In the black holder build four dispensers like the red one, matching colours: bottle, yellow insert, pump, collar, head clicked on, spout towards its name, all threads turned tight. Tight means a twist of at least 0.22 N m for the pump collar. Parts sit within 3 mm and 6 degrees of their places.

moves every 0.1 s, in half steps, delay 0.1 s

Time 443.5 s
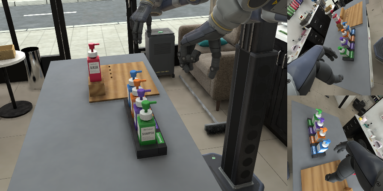C528 R495583548500600500451500413080t515499624i524594625m506595625r490541566l478540559e510566641 L532566413500600500570500429054t516488625i524418626m506419625r490460566l478461560e616535420

done
